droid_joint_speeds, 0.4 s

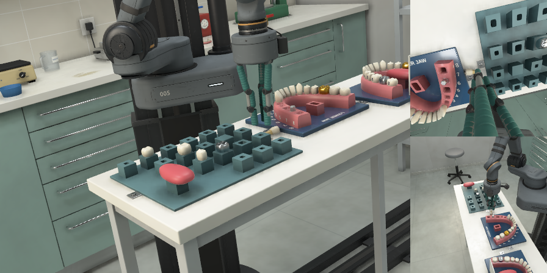R joints 32 -99 20 125 -12 42 -3, 309 182 13, 0 -1 -100, 86 -51 1, 20. Torso joints 753. Base. Camera 1458 -62 390, -94 9 -32, 14 98 -14

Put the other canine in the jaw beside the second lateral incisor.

[0.05, -0.02, 0.17, 0.05, 0.10, -0.27, 0.02, 0.85, 0.000, 0.000, 0.000, 0.000]
